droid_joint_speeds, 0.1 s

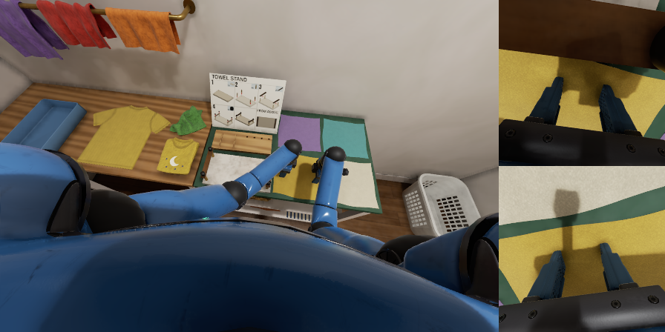R joints 10 6 93 0 -99 -97, 468 -288 16, 0 0 -100, -100 6 0, 50. L joints -40 28 61 0 -89 -54, 480 -117 14, 0 0 -100, 100 -6 0, 50. Torso joints 719. Base. Head 8 64. Camera 92 8 824, 43 6 -90, 14 -99 0

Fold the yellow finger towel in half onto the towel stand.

[0.00, 0.01, -0.06, 0.00, 0.04, 0.00, 0.47, 0.00, 0.02, -0.10, 0.00, 0.07, 0.00, 0.46, 0.000, 0.000, 0.000, 0.00, 0.00, 0.00]
